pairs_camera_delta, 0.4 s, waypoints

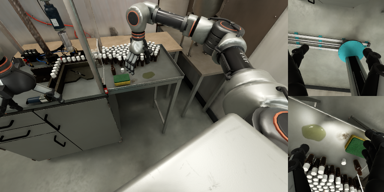R -25 -168 652, 0 65 76, -75 50 -43, 113, tips 0 -67 146, 23 64 147, 0 64 147, -23 64 147. L -369 27 418, -5 61 79, 96 -20 21, 113, tips 0 67 146, 23 -101 131, 0 -64 147, -23 -101 131. Camera 1369, 0 -65 -76

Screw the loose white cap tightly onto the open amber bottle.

R: position x=-30 y=-15 z=+13 rotation rx=+0.3 ry=-16.5 rz=-19.4 grip=-28 thumb thumb_x=+0 thumb_y=+11 thumb_z=+0 index index_x=+0 index_y=-19 index_z=-1 middle middle_x=+0 middle_y=-19 middle_z=-1 ring ring_x=+0 ring_y=-19 ring_z=-1 | L: position x=+70 y=-16 z=+27 rotation rx=+6.0 ry=+13.3 rz=+28.0 grip=-28 thumb thumb_x=+0 thumb_y=-11 thumb_z=+0 index index_x=+0 index_y=-2 index_z=-2 middle middle_x=+0 middle_y=+19 middle_z=+0 ring ring_x=+0 ring_y=-1 ring_z=-1
